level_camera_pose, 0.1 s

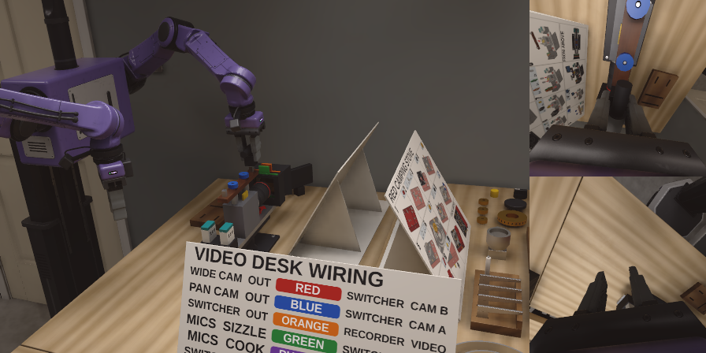R -372 505 1112, 0 100 -1, -39 0 92, 38. L -77 499 1403, 6 99 13, -93 1 38, 28. Base. Camera 755, -3 37 93, 100 8 0
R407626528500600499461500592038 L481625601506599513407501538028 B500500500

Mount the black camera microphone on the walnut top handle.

L481625601507599513407501538018
